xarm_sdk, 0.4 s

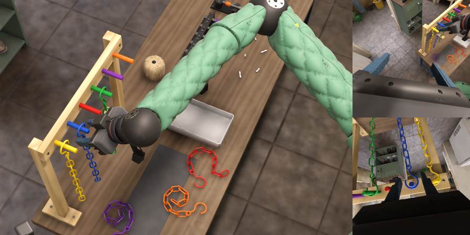R 857 -97 412, 76 -7 -65, 9 100 0, 50. L 796 268 621, 56 -47 -68, -81 -51 -31, 110. Camera 417 520 1665, 17 -50 -85, -95 -32 0
right.set_servo_cartesian([857.0, -97.3, 412.0, -179.6, 49.7, 175.1])
right.set_gripper_position(389)
left.set_servo_cartesian([796.0, 267.5, 620.7, -155.9, -41.7, -74.3])
left.set_gripper_position(850)

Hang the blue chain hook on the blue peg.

right.set_servo_cartesian([804.1, -92.1, 418.6, -179.7, 49.7, 175.0])
left.set_servo_cartesian([795.6, 267.5, 621.0, -155.8, -41.6, -74.3])
